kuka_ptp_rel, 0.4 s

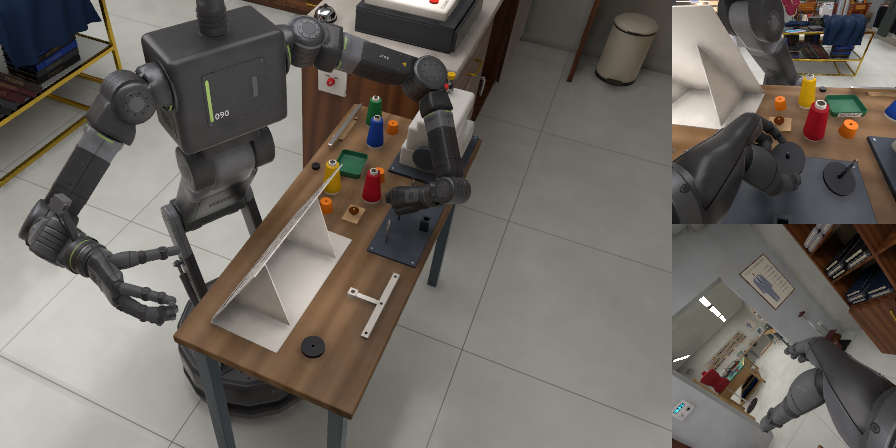R joints 12 48 19 109 -94 44 -121, 502 -352 487, 46 88 -7, 89 -46 6, 96, tips 15 -12 123, 21 106 124, 4 106 125, -13 107 122, -28 104 102. L joints 61 55 -96 76 110 -96 -97, 267 381 88, -45 33 -83, 58 81 0, 34, tips 16 -12 124, 15 -78 125, 6 -46 63, -10 -43 55, -22 -42 51. Torso joints 386. Base. Camera 1145 -507 1240, -56 42 -71, 58 82 3

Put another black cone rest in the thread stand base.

L: PTP_REL {A1 -4.94, A2 -5.21, A3 0.11, A4 -8.94, A5 -1.41, A6 3.02, A7 -4.72}
L: GRIP(19.3)
